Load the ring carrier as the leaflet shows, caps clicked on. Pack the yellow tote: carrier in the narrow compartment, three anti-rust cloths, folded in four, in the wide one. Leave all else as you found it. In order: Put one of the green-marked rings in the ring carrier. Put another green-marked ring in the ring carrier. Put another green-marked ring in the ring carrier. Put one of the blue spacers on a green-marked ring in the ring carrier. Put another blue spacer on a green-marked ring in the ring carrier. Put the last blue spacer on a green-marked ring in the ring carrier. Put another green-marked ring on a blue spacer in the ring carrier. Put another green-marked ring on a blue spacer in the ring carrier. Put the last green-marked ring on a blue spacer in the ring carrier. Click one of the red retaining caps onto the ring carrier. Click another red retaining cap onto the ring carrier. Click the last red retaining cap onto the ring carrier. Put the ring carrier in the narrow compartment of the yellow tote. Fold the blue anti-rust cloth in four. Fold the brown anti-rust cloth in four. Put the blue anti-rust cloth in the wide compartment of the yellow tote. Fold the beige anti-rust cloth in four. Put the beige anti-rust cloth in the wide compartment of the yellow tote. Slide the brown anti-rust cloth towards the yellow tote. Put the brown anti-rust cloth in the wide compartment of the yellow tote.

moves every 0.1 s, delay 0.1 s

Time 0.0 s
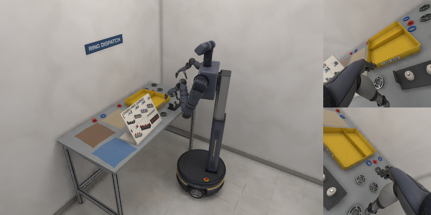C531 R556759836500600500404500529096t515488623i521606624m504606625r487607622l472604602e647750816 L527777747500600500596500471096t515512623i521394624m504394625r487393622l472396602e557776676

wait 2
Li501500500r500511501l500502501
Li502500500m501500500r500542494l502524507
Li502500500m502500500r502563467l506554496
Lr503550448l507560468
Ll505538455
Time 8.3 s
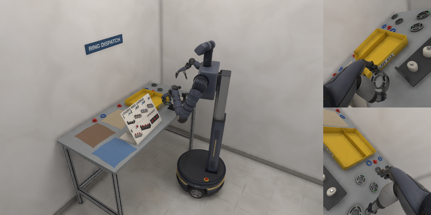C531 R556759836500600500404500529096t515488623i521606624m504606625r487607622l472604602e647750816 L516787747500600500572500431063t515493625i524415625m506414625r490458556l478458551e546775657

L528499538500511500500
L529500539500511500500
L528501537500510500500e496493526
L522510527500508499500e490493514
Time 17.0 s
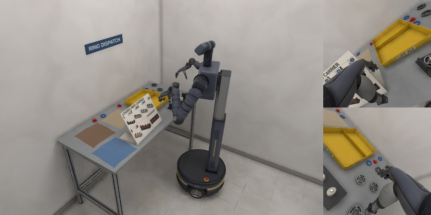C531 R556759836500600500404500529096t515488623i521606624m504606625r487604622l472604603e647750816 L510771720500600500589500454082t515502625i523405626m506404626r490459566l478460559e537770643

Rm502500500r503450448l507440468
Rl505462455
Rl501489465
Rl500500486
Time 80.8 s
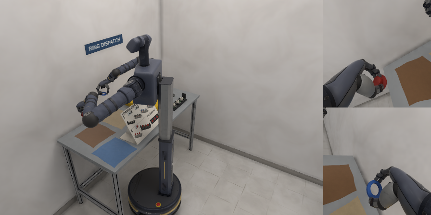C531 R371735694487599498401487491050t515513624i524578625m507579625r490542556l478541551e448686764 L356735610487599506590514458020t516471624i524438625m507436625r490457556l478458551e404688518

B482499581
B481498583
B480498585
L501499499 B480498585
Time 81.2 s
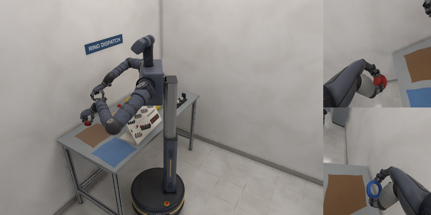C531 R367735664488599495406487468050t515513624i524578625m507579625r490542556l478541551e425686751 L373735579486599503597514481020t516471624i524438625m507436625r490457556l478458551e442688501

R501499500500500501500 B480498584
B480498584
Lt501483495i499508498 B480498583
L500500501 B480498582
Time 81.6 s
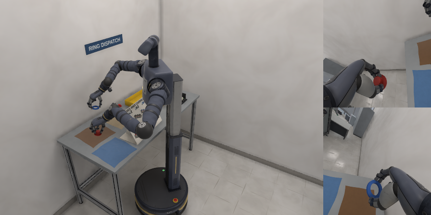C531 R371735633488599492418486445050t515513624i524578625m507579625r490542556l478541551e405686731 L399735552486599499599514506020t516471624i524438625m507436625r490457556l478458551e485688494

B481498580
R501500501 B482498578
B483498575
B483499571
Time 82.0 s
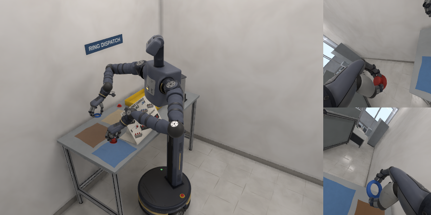C531 R382735605491599490433486427050t515513624i524578625m507579625r490542556l478541551e391686708 L428735533486599496594514530020t516471624i524438626m507435625r490457556l478458551e526688498

B484499566
B485499563
B487499559
B488499553
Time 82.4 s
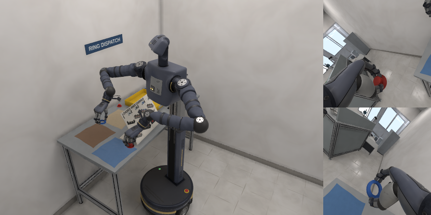C531 R397735584493599488450486415050t515513624i524578625m507579625r490542556l478541551e384686687 L456735523487599493586514548020t516471624i524438626m507435625r490457556l478458551e559688508

L499500500 B489499547
B491499541
R499500501 B492499534
L498500501 B494499528
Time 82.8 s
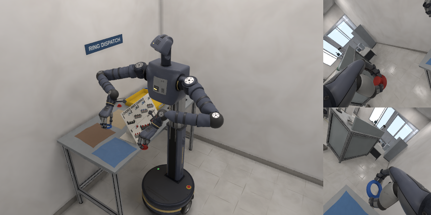C531 R409735571495599487462486408050t515513624i524578625m507579625r490542556l478541551e382686671 L477735520488599491578514560020t516471624i524438626m507435625r490457556l478458551e581688520

R499500501 B495499521
B497499514
R499500501 L499500500 B498499507
B498499503
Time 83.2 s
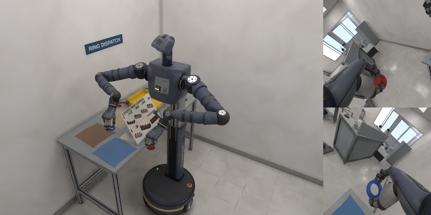C531 R415735566496599487469486406050t515513624i524578625m507579625r490542556l478541551e381686665 L486735519489599490574514565020t516471624i524438626m507435625r490457556l478458551e590688526

B492499501
B483499500
R502499502500501500500 B474499497
B467500494
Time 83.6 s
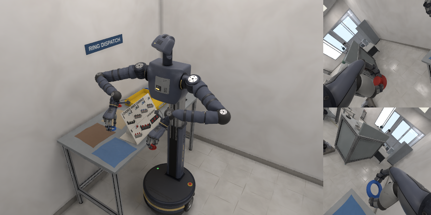C531 R417735567496599487470487406050t515513624i524578625m507579625r490542556l478541551e383686666 L489736521490599491573514566020t516471624i524438626m507435625r490457556l478458551e593688530

B459500493
B452500495
B446500496
B441501495
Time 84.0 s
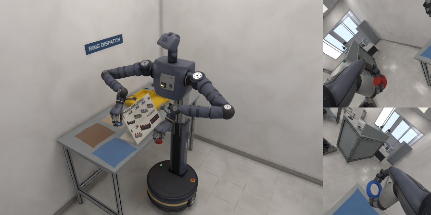C531 R427735582496599487469486406050t515513624i524578625m507579625r490542556l478541551e392686680 L499735536489599490573514566020t516471624i524438626m507435625r490457556l478458551e603688544

B436501495
B433501497
B430501498
B429501498
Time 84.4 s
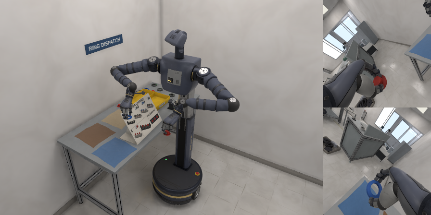C531 R442735605496599487469486406050t515513624i524578625m507579625r490542556l478541551e407686703 L513735559489599491574514566020t516471624i524438626m507435625r490457556l478458551e617688566

B428501499
B429501500
B431501501
B434501501
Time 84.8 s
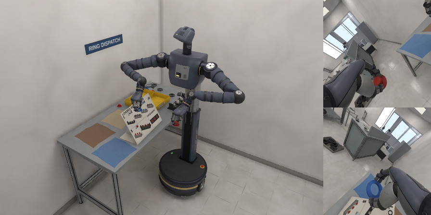C531 R458735632496599487468486406050t515513624i524578625m507579625r490542556l478541551e424686730 L529735585489599490574514566020t516471624i524438626m507435625r490457556l478458551e633688592

B437501502
B442500502
B448500502
Rt500512499 B454500501
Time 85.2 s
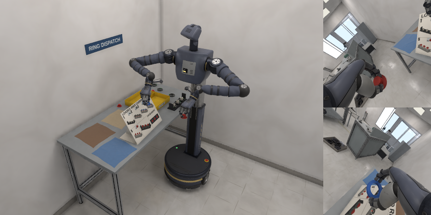C531 R474735655496599487468486406050t515513624i524578625m507579625r490542556l478541551e439686752 L545735608489599490574515566020t516471624i524438626m507435625r490457556l478458551e648688615

B461500500
B469500500
B477500500
B485500500
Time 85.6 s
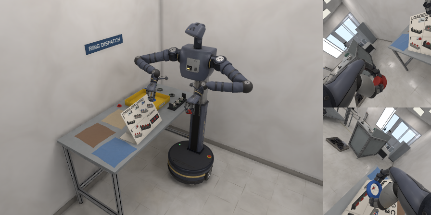C531 R483735669496599487468486406051t514513624i524578625m507579625r490542556l478541551e449686766 L555735622489599490574515566020t516471624i524438626m507435625r490457556l478458551e658688629

B493500500
B499500497
B500500489
B500500479
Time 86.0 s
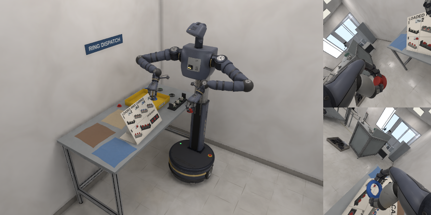C531 R485735673496599487468486406051t514513624i524578625m507579625r490542556l478541551e451686770 L556735626489599490574515566020t516471624i524438626m507435625r490457556l478458551e660688632

L499499501 B500500469
R499499503 B500500461
L499499502 B500500452
R499500501 L499500501 B500500445
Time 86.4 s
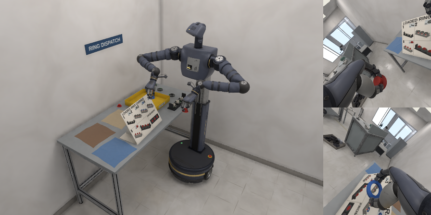C531 R479735681495599487460486409051t514513624i524578625m507579625r490542556l478541551e453686782 L546735628488599492579514559020t516471624i524438626m507435625r490457556l478458551e649688627

B500500438
Lt500483495i498509497m499509497 B500501433
B500501428
L500499502 B500501424
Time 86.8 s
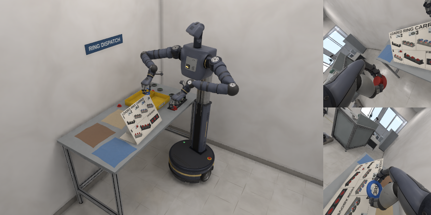C531 R468735702492599489445486418051t514513624i524578625m507579625r490542556l478541551e461686806 L524735638487599494589514544019t516471624i524438626m506435625r490457556l478458551e626688618

R500500502t502513499i500493500m499496500 B500501420
L499500501500501500500 B500501418
B500501417
R501499500 B500501418
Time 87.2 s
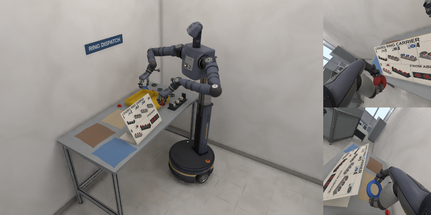C531 R460735732490599491427486433050t514513624i524578626m506580626r490542556l478541551e478686834 L499735657486599497597514521019t515471624i524439626m506435625r490457556l478458551e593688613

B500501419
B500501421
B501501424
B501501428
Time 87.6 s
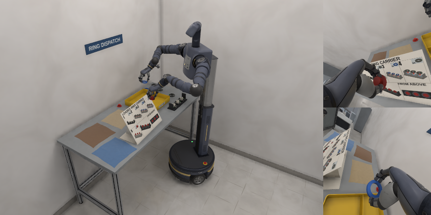C531 R459735764488599493413486453050t515514624i524578626m506580626r490542556l478541551e501686859 L479735681486599500599514497019t515471624i524439626m506435625r490457556l478458551e560688615

L500500499 B500501433
R500500499 B500501440
B500501447
L501499499 B501501454
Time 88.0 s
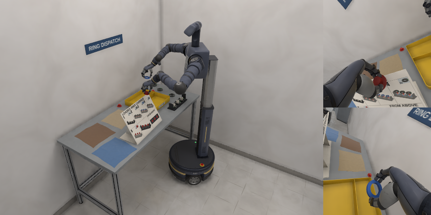C531 R465735790487599496405486471050t515514624i524578626m506580626r490542556l478541551e525686874 L467735705486599503596514477019t515471624i524439626m506435625r490457556l478458551e533688624

R500500499 B501501462
L500500498 B500501472
B500501480
L501500499500499500500 B500501490
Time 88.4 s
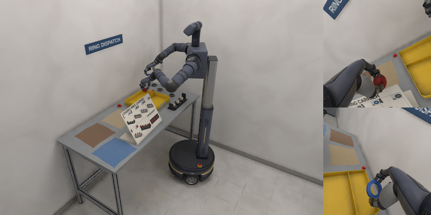C531 R470735804487599497402486483050t515514624i524578626m506580626r490542556l478541551e540686881 L463735719487599505593514466019t515471624i524439626m506435625r490457556l478458551e519688631

R500499498 L501500498
hold
hold
R500500500
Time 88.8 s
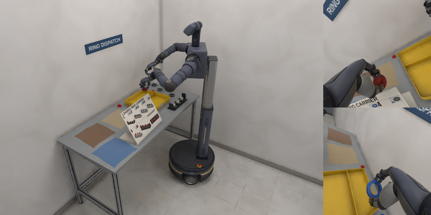C531 R471735806486599498402486485050t515514624i524578626m506580626r490542556l478541551e542686881 L463735721487599505593514465019t515471624i524439626m506435625r490457556l478458551e517688632

hold
L501499501
hold
hold
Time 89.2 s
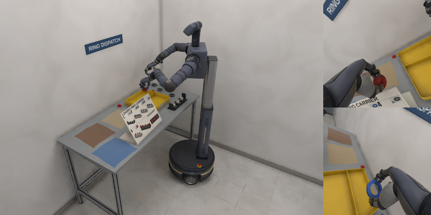C531 R471735806486599498402486484050t515514624i524578626m506580626r490542556l478541551e542686881 L463735721487599505593514465019t515471624i524439626m506435625r490457556l478458551e517688632

Rt501511499i499492499
hold
R502502500 Lt502485496i498508498 B500500500
R506506500 Lt501486496i499507498m500508497
R512511499500501499500 Lt501487496
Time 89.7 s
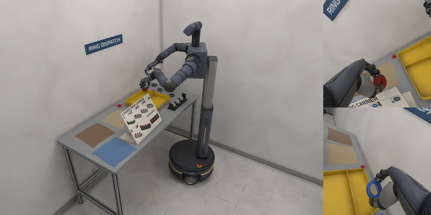C531 R471735806486599498402486485050t515513624i524578626m506580626r490542556l478541551e542686881 L463735721487599505593514465019t515471624i524439626m506435625r490457556l478458551e517688632

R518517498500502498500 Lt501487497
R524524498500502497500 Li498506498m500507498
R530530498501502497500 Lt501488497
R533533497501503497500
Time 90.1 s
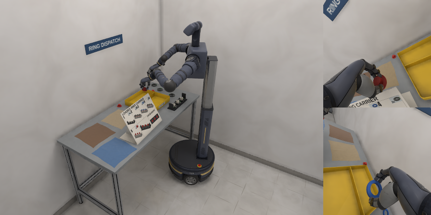C531 R478742805489599498402489487050t515513624i524578626m506580626r490542556l478541551e544689882 L463735721487599505593514465020t515472624i524439626m506436625r490457556l478458551e517688632

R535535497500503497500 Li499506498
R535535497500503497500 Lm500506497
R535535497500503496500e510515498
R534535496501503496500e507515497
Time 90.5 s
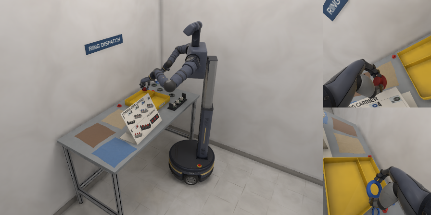C531 R493757804493600499401493491050t515513624i524578626m506580626r490542556l478541551e550696882 L463735721487599505593514465020t515472624i524439626m506436626r490457556l478458551e517688632

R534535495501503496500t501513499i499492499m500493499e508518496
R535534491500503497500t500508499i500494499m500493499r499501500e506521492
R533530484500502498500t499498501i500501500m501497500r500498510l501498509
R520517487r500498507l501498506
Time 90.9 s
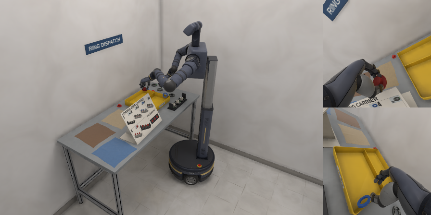C531 R508772802499600500400499495029t516527623i523569625m506572625r490543556l478541551e553704880 L463735721487599505593514465020t515472624i524439626m506436625r490457556l478458551e517688632

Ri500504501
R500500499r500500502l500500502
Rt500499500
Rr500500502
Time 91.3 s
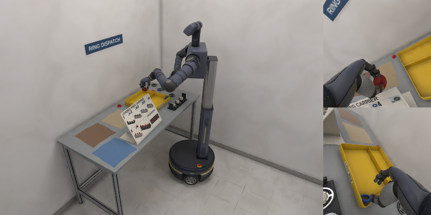C531 R513777798499600500400499496034t515523624i523572625m507572625r490541563l479539557e553708877 L463735721487599505593514465020t515472624i524439626m506436625r490457556l478458551e517688632

Rr500500502l500500501
hold
Rt500498500i500501500m500502500
R498504501500499500500t500490500i500510500m500510500
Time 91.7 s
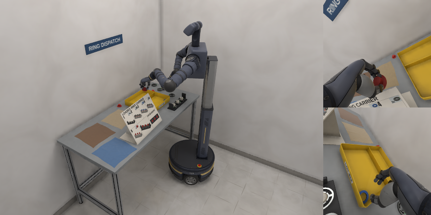C531 R513777798499600500400499496035t515522624i523572625m507572625r490540566l478539559e553708877 L463735721487599505593514465020t515472624i524439626m506436625r490457556l478458551e517688632

R494510502500497501500t500482500i500517500m500517500
R488518504500495501500
R482527505500493501500
R479535506500492502500
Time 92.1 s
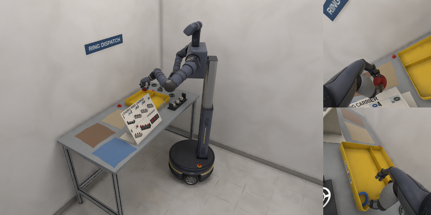C531 R510782799499600500400499491067t515506624i523588626m507588625r490541566l478539559e553708877 L463735721487599505593514465020t515472624i524439626m506436625r490457556l478458551e517688632

R478541506500491502500e493506494
R485542505499493501500e493510491
R492539503e497514490
R499531501e500515490
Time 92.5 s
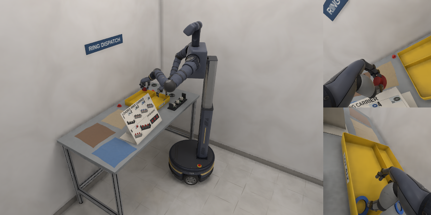C531 R502800802497600499402497480070t515504624i523589625m507589625r490541566l478539559e550711874 L463735721487599505593514465020t515472624i524439626m506436625r490457556l478458551e517688632

R501521500e500511492
R501511500
hold
hold
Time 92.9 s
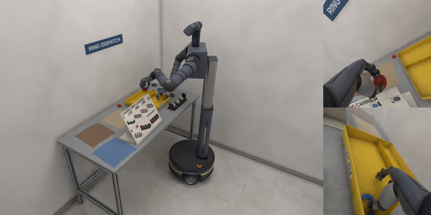C531 R502808801497600499402496480070t515504624i523589625m507589625r490541566l478539559e550716871 L463735721487599505593514465020t515472624i524439626m506436625r490457556l478458551e517688632

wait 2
R500500500
R500502500
R500503500501500500500
R500504500
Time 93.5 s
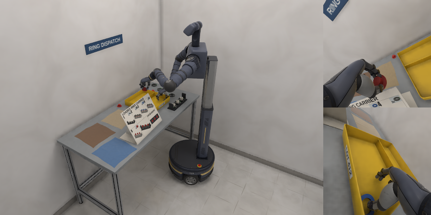C531 R502808802497600499402496480070t515504624i523589625m507589625r490541566l478539559e550716871 L463735721487599505593514465020t515472624i524439626m506436625r490457556l478458551e517688632

R500504500
R500503500
R500503500
R500504500
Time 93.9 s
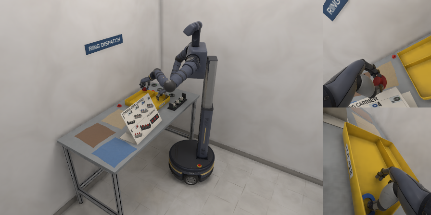C531 R502810802497600500402497480070t515504624i523589625m507589625r490541566l478539559e550717870 L463735721487599505593514465020t515472624i524439626m506436625r490457556l478458551e517688632

R500504500
R500503499
R500503499
hold
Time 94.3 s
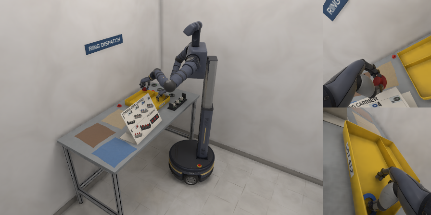C531 R502811801497600500402497480070t515504624i523589625m507589625r490541566l478539559e550718870 L463735721487599505593514465020t515472624i524439626m506436625r490457556l478458551e517688632

hold
R496500500
R492500499
R487499497
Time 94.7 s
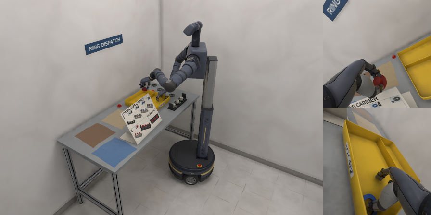C531 R501812801496600500402497480070t515504624i523589625m507589625r490541566l478539559e550718869 L463735721487599505593514465020t515472624i524439626m506436625r490457556l478458551e517688632

R484499496
R482499496
R482500497
R482500496
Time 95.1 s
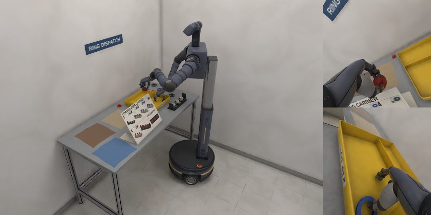C531 R494812800497600500402497480070t515504624i523589625m507589625r490541566l478539559e547719867 L463735721487599505593514465020t515472624i524439626m506436625r490457556l478458551e517688632

R482499496e487499493
R483499497e487498494
R484500497e489499494
R487500497
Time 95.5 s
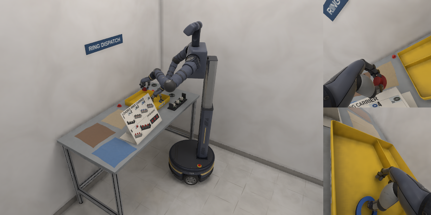C531 R486811798497600500402497480070t515504624i523589625m507589625r490541566l478539559e541719864 L463735721487599505593514465020t515472624i524439626m506436625r490457556l478458551e517688632

R490499498
hold
R499500500
hold
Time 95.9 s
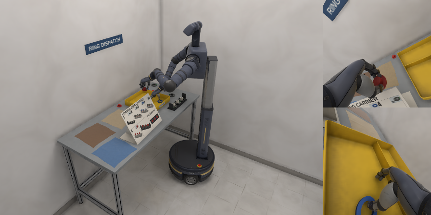C531 R483811798497600500402497480070t515504624i523589625m507589625r490541566l478539559e539719863 L463735721487599505593514465020t515472624i524439626m506436625r490457556l478458551e517688632

hold
R502495500
R505490500499501500500t500502500m500499500 Lm500505499
R511490502499503499500i500499500
R519494504500505499500
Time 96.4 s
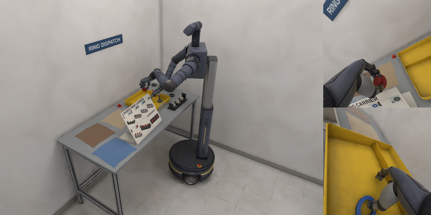C531 R484809798497600499402497481069t515505624i523589625m507589625r490541566l478539559e540718864 L463735721487599505593514465020t515472624i524439626m506435625r490457556l478458551e517688632

R523497505500506498500
R523499504500506498500
R519500504500505498500e507500504
R513500503500503499500
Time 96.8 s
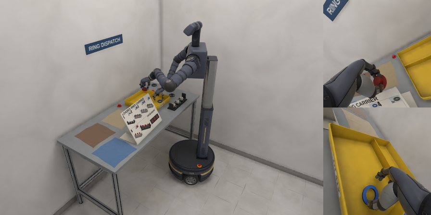C531 R494808800499600499401499490068t515505624i523588625m507588625r490541566l478539559e545718867 L463735721487599505593514465020t515472624i524439626m506435626r490457556l478458551e517688632

R506500502
hold
hold
R500503501501500500500t500501500
R500506501i500499500m500499500
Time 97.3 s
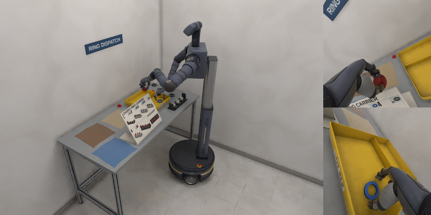C531 R496808800500600499400500491068t515505624i523588625m507588625r490541566l478539559e546718868 L463735721487599505593514465020t515472624i524439626m506435626r490457556l478458551e517688632

R500508501
R500507501
R500506500
R500505499
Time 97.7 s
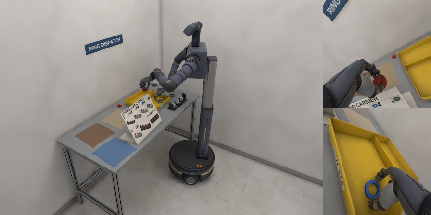C531 R496811801500600500400500491066t515506624i523587625m507587625r490541566l478539559e546719867 L463735721487599505593514465020t515472624i524439626m506435626r490457556l478458551e517688632

hold
hold
hold
R501502501
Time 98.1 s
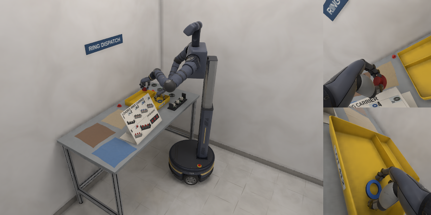C531 R496812801500600500400500491066t515506624i523587625m507587625r490541566l478539559e546720866 L463735721487599505593514465020t515472624i524439626m506435626r490457556l478458551e517688632

R501505501
R500506500 Lt502488497m500506498
R501507500
R501507501500500499500m500501501
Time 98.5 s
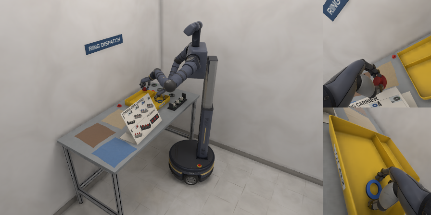C531 R496812801499600500400499491066t514505624i523587625m506587625r490541566l478539559e546720866 L463735721487599505593514465020t515472624i524439626m506435626r490457556l478458551e517688632

Rt501502501
Ri501501500
Rm500502501
Rt502503500
R502507501m500503501
hold
Rt502503500
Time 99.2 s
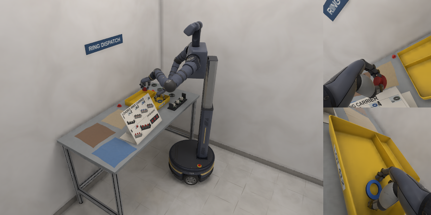C531 R496812801500600500400500491067t514505624i524588625m506587625r490541566l478539559e546720866 L463735721487599505593514465020t516472624i524439626m506436626r490457556l478458551e517688632

hold
Rt501510500i500491500m500492501
Rt501513500i500488500m500488500
Ri500488500
Rt501512500i500495500m500489500
Rt501500500i500495500m500501500
